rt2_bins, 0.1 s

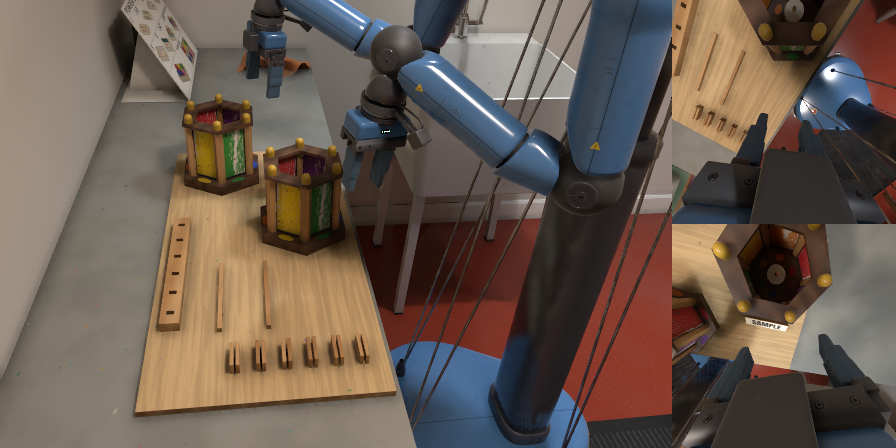R 499 -363 222, 10 -3 -99, 42 -91 7, 90. L 345 50 220, 13 -8 -99, -93 -35 -9, 43. Base. Camera 521 883 726, -13 -81 -58, -99 13 4

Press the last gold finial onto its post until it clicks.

0 128 128 128 128 128 128 12 123 133 129 127 126 128 48 128 128 128
